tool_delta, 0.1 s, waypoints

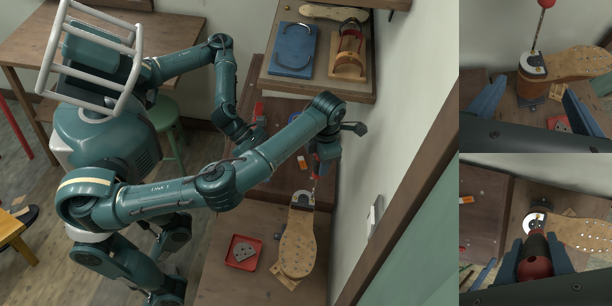R 240 816 664, 8 100 2, 23 0 -97, 32. L 128 905 725, 68 57 -46, -56 0 -83, 76. Base. Camera 1186, 0 76 65, 100 0 0

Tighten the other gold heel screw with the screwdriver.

R500499500505499413468 L500501500499500501500 B500500500
